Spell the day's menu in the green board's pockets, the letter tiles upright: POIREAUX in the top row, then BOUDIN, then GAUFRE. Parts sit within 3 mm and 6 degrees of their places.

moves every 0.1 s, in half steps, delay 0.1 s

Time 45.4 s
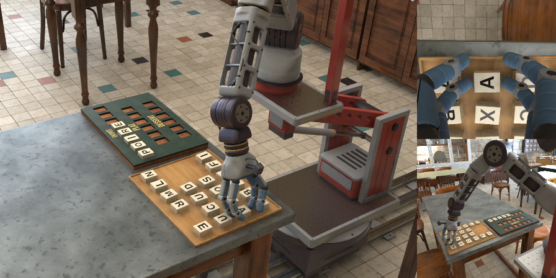C531 R536722544520594472419500442041t518472647i518529647m482529646r482471646e543593623

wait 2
Rt500503500i500496500m500497501r500503501
Rt500503499i500496499m500498500r500502500
Rt500507498i500491498m500492498r500508498
Rt500501500i500499500m500498500r500502500
Rt500503499i500496499m500495499r500505499
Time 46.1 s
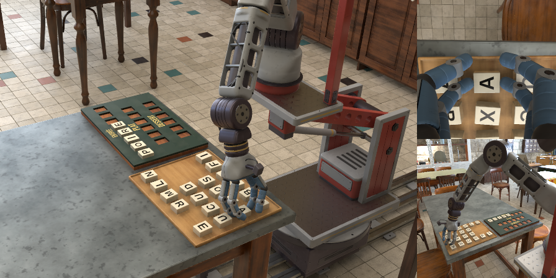C531 R536722545520594472418500442030t518477646i518523646m482526646r482474646e543593623

Rt500498501i500503501m500499501r500501501
hold
hold
R500480500500498500500
R498460503500494500500
R488448516499482502500
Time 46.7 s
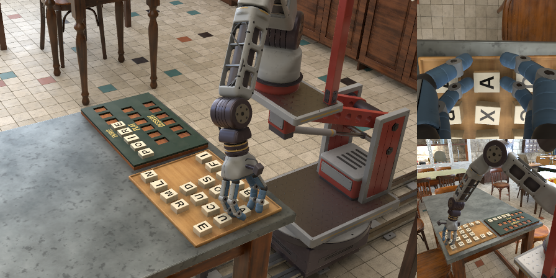C531 R536721545520594473419500442034t518475647i518525646m482526647r482474647e543593623

R477456531499468502500
R464470544500462500500m500498499r500502499
R459484550500460500500
R456494553502458501500
R458496554501458503500m500498499r500502499
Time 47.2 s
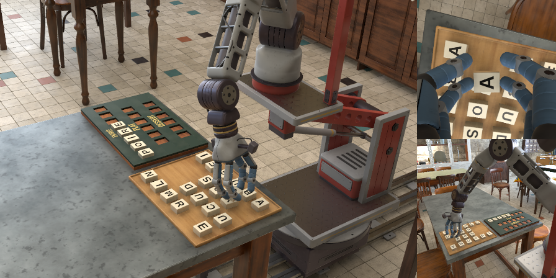C531 R530712553526594478436499423034t518475647i518525646m482526647r482474647e539587630

R456500553502460501500
R455500555500460500500
R455502555500458500500m500497500r500503500
R455500555499458502500
R455502555501460503500
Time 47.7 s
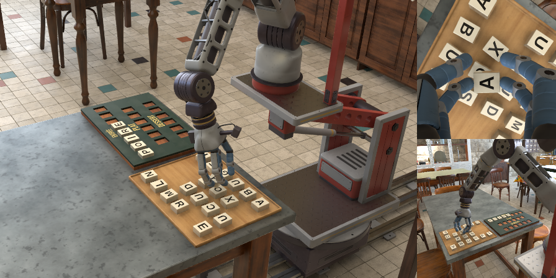C531 R519712567531594488467498406034t518475647i518525646m482526646r482474646e532586634

R455500555501460503500
R455500555502460501500
R455500555500460500500
R453502556500460500500
R453500556499458502500
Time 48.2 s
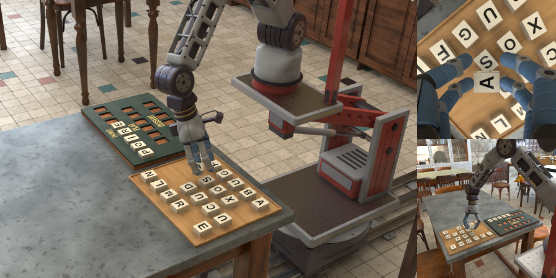C531 R508712581533594499502498400034t518475647i518525646m482526647r482474647e526586638

R454500554501458503500m500497499
R455500555502460501500r500504499
R454500554500460500500m500496499
R451500555500460500500
R452500553499460502500
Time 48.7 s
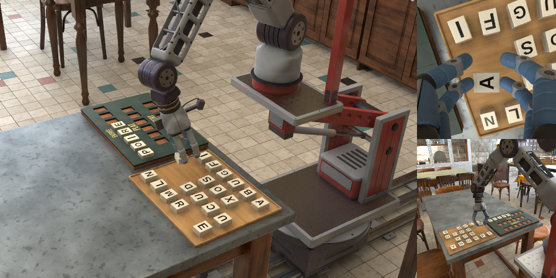C531 R496712595531595509537497407034t518475647i518525646m482526647r482474647e520587642

R452500553499460502500
R453500556500458500500
R451500555502458501500
R451500555502460501500
R452498553499460502500
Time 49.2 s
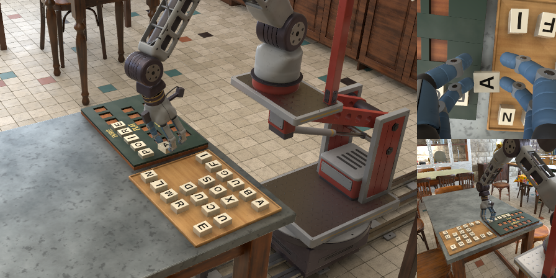C531 R484712609526595519568496426034t518475647i518525646m482526647r482474647e515587647

R452500553499460502500
R452500553500458500500
R450502552500458500500
R450500552500460500500
R450500552500460500500r500504498
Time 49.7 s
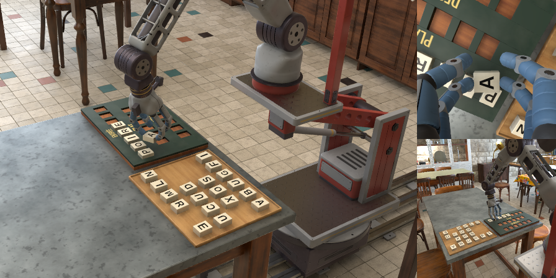C531 R471712623518595526589496455034t518475647i518525646m482526647r482474647e511586652

R452500553500460500500
R450500552500460500500
R450498552500460500500r500504499
R449500551500458500500
R450500552500458500500r500504500
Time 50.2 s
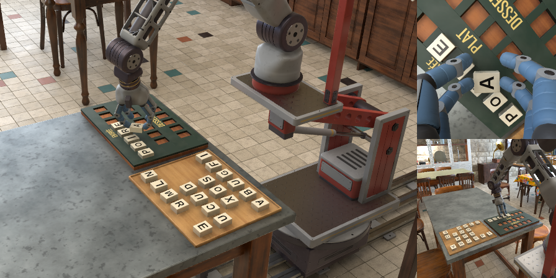C531 R458712636509595530599495488034t518475647i518525646m482526647r482475646e507585657

R451500550500460500500
R451498550500460500500m500496499
R450500549500460500500
R450502549500458500500
R450508549500458500500m500495499
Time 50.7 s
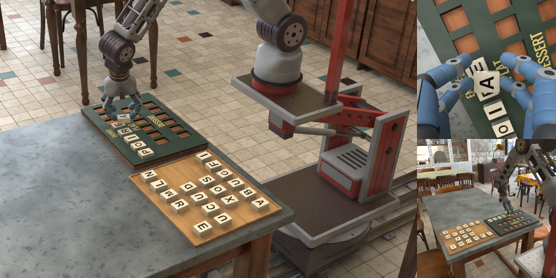C531 R445712649499595530597494524034t518475647i518525646m482526647r482475647e504585664

R454512545500460500500r500505499
R465522535500466500500
R478526522500474500500
R489520510500486500500
hold
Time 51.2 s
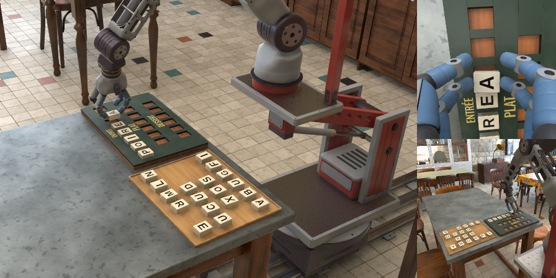C531 R435716658490595528585493553034t518475647i518525646m482525647r482475647e500586669

hold
hold
R501504498501498503500
R501510498
R498512499
R497510501502500501500
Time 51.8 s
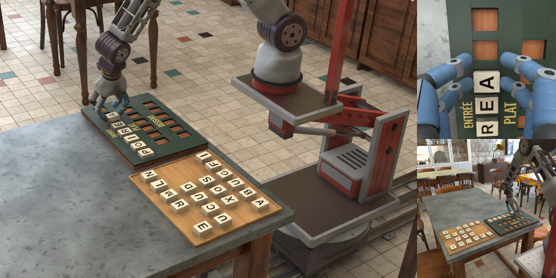C531 R435718658488595528583494555034t518475647i518525646m482525647r482475647e499587668

R500510500505500510500
R505510499506500517500
R507508497504500516500
hold
hold
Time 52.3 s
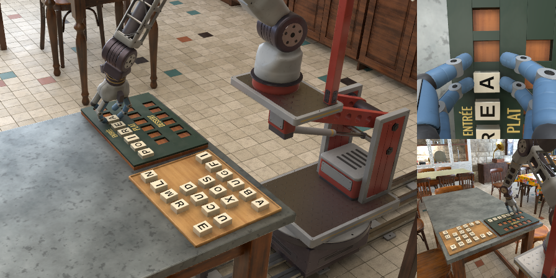C531 R435720658480593531583500555034t518475647i518525646m482525647r482475647e500587666

hold
R500502500
hold
Rt500496500i500503500m500499499r500501499
Ri500504500m500500499r500500499
Rm500501500
Rm500501500r500499500
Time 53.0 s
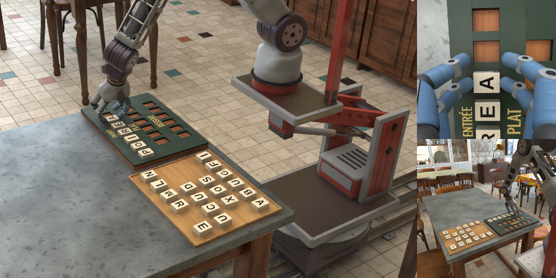C531 R435720658479593531583500555040t518472647i518528647m482526646r482474646e500587666

Rm500502500
Rm500503501
Rr500499500
Rm500503501r500498501
Rm500503501
Rm500504501
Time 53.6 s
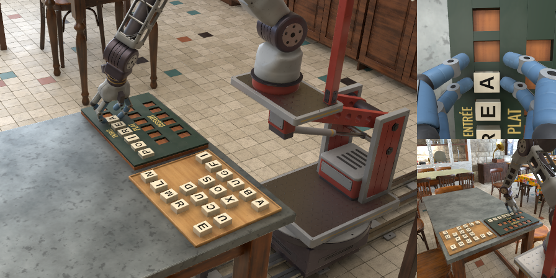C531 R435720658479593531583500555042t518471647i518529647m482527646r482472647e500587666

hold
Rr500498500
Rm500504501
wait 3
R500502500
R500492500
R501476498r500501500
R513464482m500501500
